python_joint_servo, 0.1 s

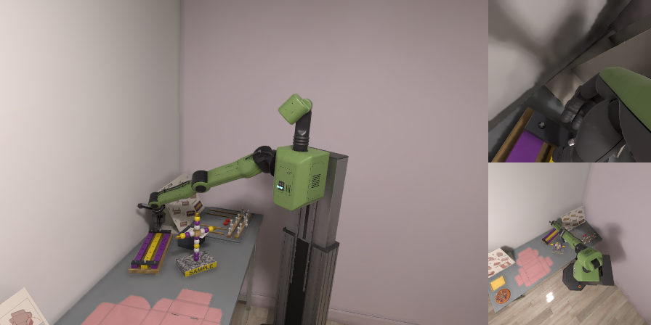R joints 44 47 7 -63 93, 351 -699 68, 7 7 -100, -64 -76 -10, 31, tips 15 24 125, 24 70 126, 6 70 126, -10 41 65. Torso joints 793. Base. Camera 1051 720 895, -66 -70 -26, -74 67 6
arm.servo_j([0.774, 0.814, 0.116, -1.105, 1.630])
arm.gripper.move(0.031)
arm.move_thumb(0.015, 0.024, 0.125)
arm.move_index(0.024, 0.070, 0.126)
arm.move_middle(0.006, 0.070, 0.126)
arm.move_ring(-0.010, 0.041, 0.065)
torso.move(0.793)
base.move(0.000, 0.000, 0.000)

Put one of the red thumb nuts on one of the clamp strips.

arm.servo_j([0.771, 0.812, 0.115, -1.101, 1.633])
arm.move_thumb(0.015, 0.023, 0.125)
arm.move_index(0.024, 0.069, 0.125)
arm.move_ring(-0.010, 0.040, 0.066)
torso.move(0.821)
